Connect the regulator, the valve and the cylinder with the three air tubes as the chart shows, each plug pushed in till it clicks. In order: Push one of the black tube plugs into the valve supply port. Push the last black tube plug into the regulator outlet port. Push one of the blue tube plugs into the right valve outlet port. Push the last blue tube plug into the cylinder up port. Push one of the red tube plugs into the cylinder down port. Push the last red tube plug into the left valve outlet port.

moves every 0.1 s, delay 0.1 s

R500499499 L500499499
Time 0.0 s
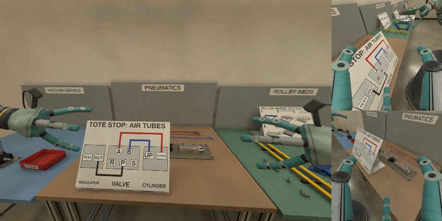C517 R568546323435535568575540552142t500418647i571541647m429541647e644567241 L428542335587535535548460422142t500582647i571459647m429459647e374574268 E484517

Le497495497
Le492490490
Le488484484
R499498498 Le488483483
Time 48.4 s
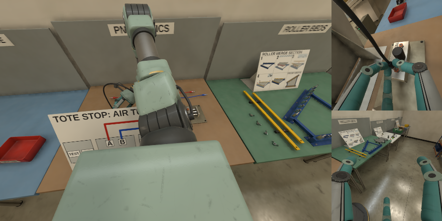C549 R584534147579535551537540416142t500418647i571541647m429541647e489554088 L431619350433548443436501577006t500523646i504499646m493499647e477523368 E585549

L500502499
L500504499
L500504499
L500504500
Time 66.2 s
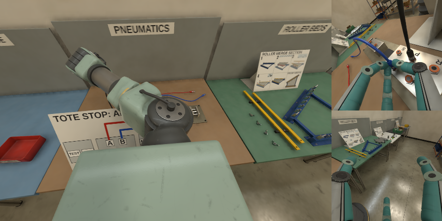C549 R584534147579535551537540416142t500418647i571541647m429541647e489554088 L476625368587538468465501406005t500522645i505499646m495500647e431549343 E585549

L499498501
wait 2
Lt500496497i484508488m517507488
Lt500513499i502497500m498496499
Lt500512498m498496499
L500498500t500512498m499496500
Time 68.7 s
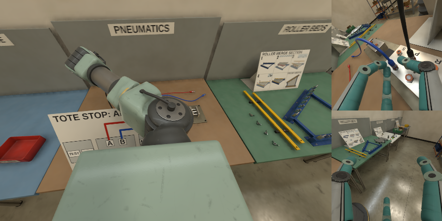C549 R584534147579535551537540416142t500418647i571541647m429541647e489554088 L473622370587538468465502406019t500536646i507496647m492496647e431547343 E585549

L495465514518515502500
L508465514523519503500
L519470513524520503500
L529476513524520503500
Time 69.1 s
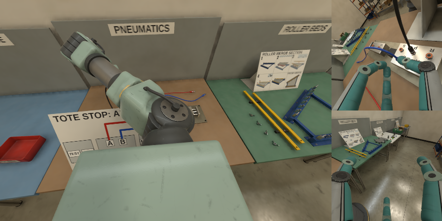C549 R584534147579535551537540416142t500418647i571541647m429541647e489554088 L473610375578550462446523419019t500536646i507496647m492496647e435535345 E585549

L536479513524520503500
L542482514524521503500e518472507
L547485516524520503500e519476508
L552489517524520503500e521481511
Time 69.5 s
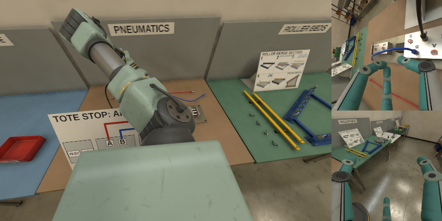C549 R584534147579535551537540416142t500418647i571541647m429541647e489554088 L487604380565565461426541446019t500536646i507496647m492496647e442524348 E585549

L556492518524520503500e524484513
L560496519524520503500e528489517
L562499521524520503500e531492519
L564503521524519503500e534495521
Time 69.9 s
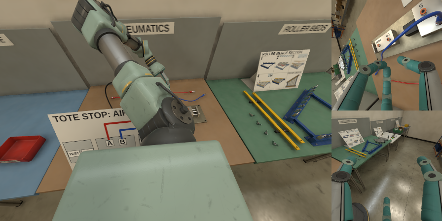C549 R584534147579535551537540416142t500418647i571541647m429541647e489554088 L508603388552579467414548482019t500536646i507496647m492496647e452519354 E585549

L564506521524519503500e537499523
L564510521524519502500
L563513521524520502500
L562516520524520503500
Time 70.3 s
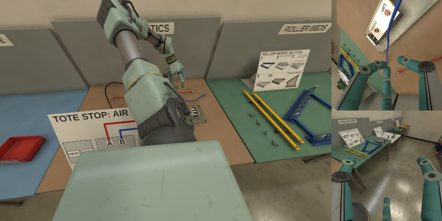C549 R584534147579535551537540416142t500418647i571541647m429541647e489554088 L532607396542589481413545518019t500536646i507496647m492496647e466520362 E585549

L561518519524520503500
L558520518524519503500e543515518
L555521517524520502500
L549523516525520502500
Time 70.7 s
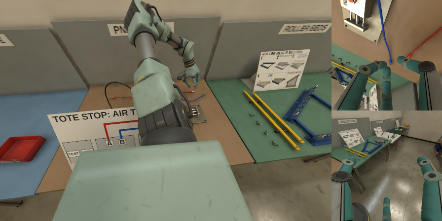C549 R584534147579535551537540416142t500418647i571541647m429541647e489554088 L553615404535594498420531552019t500536646i507496647m492496647e482524370 E585549

L544524514525520502500
L539526512523518502500
L534527510520516502500
L523524508514510502500
